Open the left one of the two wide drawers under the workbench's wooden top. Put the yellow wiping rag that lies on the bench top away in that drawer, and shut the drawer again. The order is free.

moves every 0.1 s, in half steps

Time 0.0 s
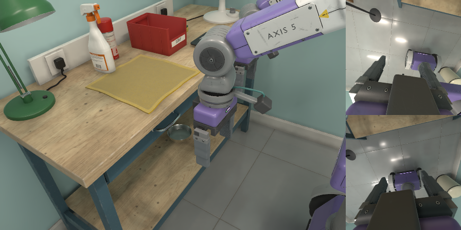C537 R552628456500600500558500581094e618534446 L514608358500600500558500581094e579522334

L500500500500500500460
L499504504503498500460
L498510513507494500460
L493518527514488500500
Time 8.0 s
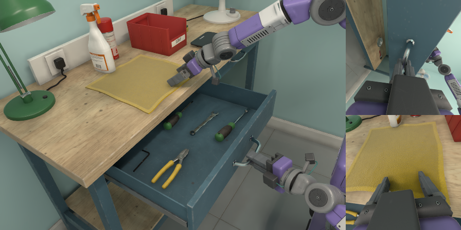C537 R491626473427561531540500592080e596555434 L546655396444519581485402513011e615638283

R500504500501500498490
hold
R500504500500502500490
R502504501500502500490
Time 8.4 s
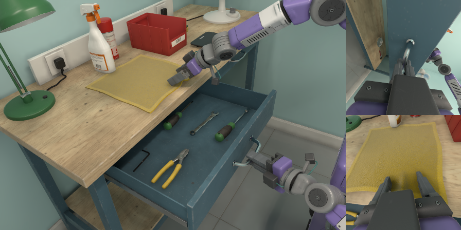C537 R490626473428561532540500592070e596556434 L546655396444519581485402513011e615638283

R500504500498500499490
hold
R503504500501500498490
R503504500501500498490
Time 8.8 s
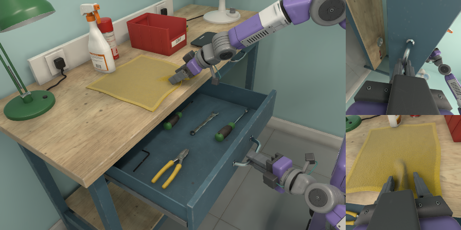C537 R490626473428561532540500592050e596556434 L546655396444519581485402513011e615638283

R501504498500500500490
R502504501500500500490
R500504500498500499490
R500504500500500497490
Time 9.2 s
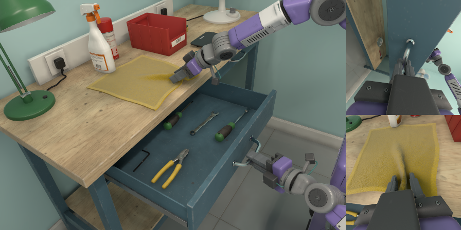C537 R490626473427561531540500592034e596556434 L546655396445519581485402513011e615638283

R502504501501500498490
R503504500500500500490
R501504498498500499490
R500504500498500499490
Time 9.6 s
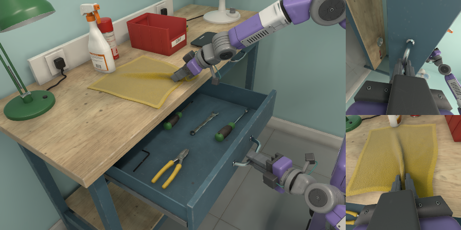C537 R490626473428561531540500592012e596556434 L546655396445519581485402513011e615638283

R502504501500500500493
R502504501501500498494
R500504500501500498495
hold
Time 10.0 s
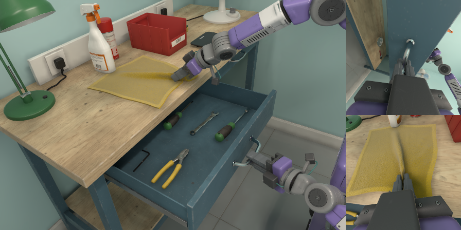C537 R490626473428561532540500592009e596556434 L546655396445519581485402513011e615638283

hold
hold
R507500497
R513496492
R520490485
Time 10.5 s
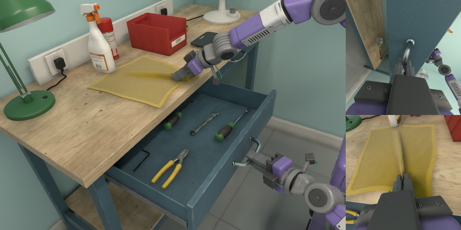C537 R492626473428561532540500592009e597554433 L546655396445519581485402513011e615638283

R527482480
R530476475498500499500
R531470470
R526458462500496497500
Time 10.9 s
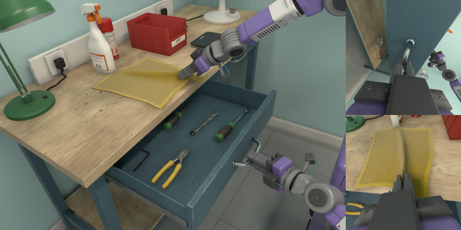C537 R497622468428562531540500592009e601546427 L546655396445519581485402513011e615638282

R522446452499490494500
R516434445499488492500
R512424440499486492500
R511420435497484490500
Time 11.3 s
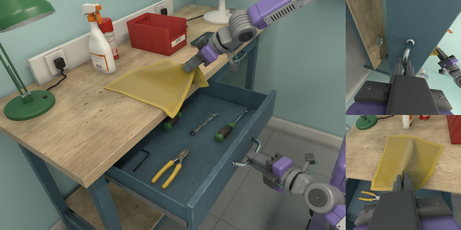C537 R502607456429566525532499595009e610535428 L546655396445519581485402513011e615638282

R511420435497484490500
R510422436499486492500
R510422436499484492500
R511422435497484490500
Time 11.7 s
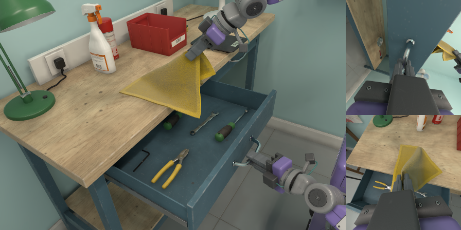C537 R504589441431571515521499598009e618529431 L546655396445519581485402513011e614638282

R512422438497486490500
R511422435499486492500
R511422435499484492500
R511424439499484492500
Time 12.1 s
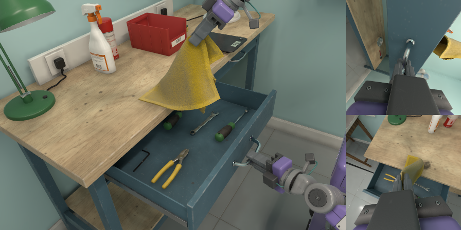C537 R507572427435576507510499600009e620527430 L546655396445519581485402513011e614638282

R512432445499486492500
R508448457499490494500
R505466472498494496500
R502486487
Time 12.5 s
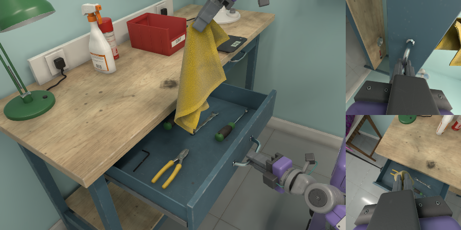C537 R509561418438578501502500600009e618528427 L546655396445519581485402513011e614638282

R501496496500498500500
hold
hold
hold
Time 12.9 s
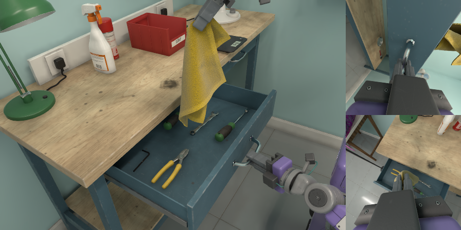C537 R509560417439579501501500600009e618528427 L546655396445519581485402513011e614638282

R500514500
R500532503
R499558504501500498500
R500580503500500497500
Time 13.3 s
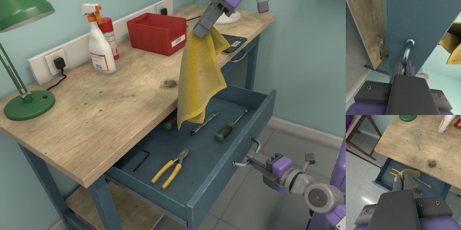C537 R509567418439579501501500600009e619528428 L546655396445519581485402513011e614638282

R500594503500500497500
R503598507500498497500
R506598509499498494500
R510596517500500493500
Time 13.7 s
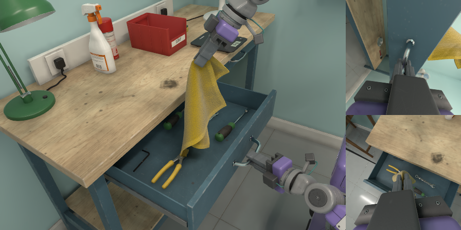C537 R510588419441581500501500600009e617529430 L546655396445519581485402513011e614638282

R518592527500500490500
R523592533499500487500
R524590539500500486500
R526588540501500484500
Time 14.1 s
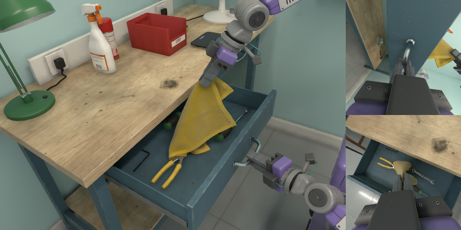C537 R514609427449586501501500600009e614532434 L546655396445519581485402513011e614638282

R527588541500498483500
R528588544499500484500
R531586546499500484500
R534580548500500483500
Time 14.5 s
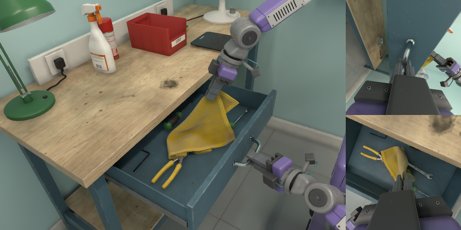C537 R520628436460592500501500600009e610539440 L546655396445519581485402513011e614638282

R537576552501500481500
R539576556501500481500
R539572556500500483500
R537568552500500483500
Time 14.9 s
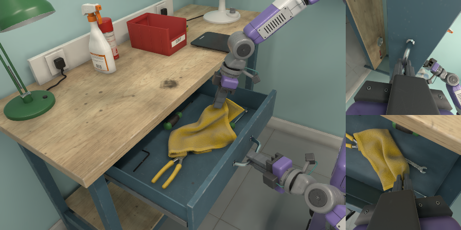C537 R528645449473596500501500600009e606546447 L546655396445519581485402513011e614638282

R531558543499500487500
R523546533500500493500
R516530523
R509516511
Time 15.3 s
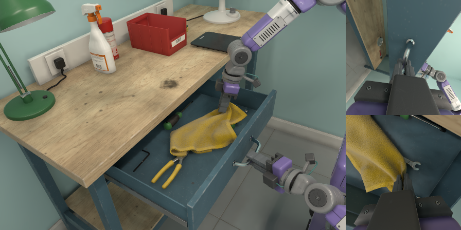C537 R533655456479598500501500600009e605552452 L546655396445519581485402513011e614638282

R504506505
R502502501
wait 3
R500500500500500500537
hold
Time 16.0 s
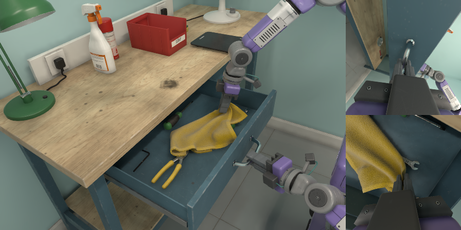C537 R534656457479598500501500600009e605552453 L546655396445519581485402513011e614638282

hold
hold
hold
hold
